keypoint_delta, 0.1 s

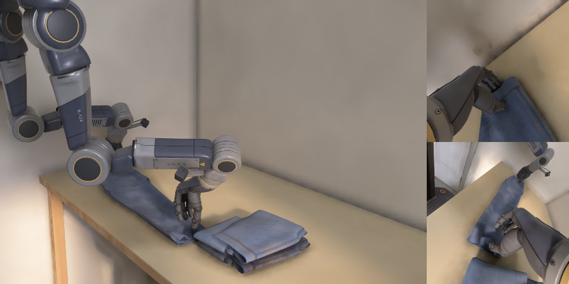R -57 487 1127, -4 100 6, -60 -7 79, 37, tips 15 21 124, 21 73 126, 4 73 125, -13 74 122, -28 75 109. L -350 516 1642, 2 100 -4, 60 -4 -80, 38, tips 15 -20 124, 21 -73 125, 4 -73 126, -13 -73 122, -28 -75 109. Base. Camera 533, 0 24 97, 100 -1 0

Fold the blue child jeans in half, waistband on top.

R500500500503500497497499504t500500500i500500500m500500500r500500500l500500500 L502502499493499505504499491t500496500i500505500m500506500r500506500l500505500 B500500500
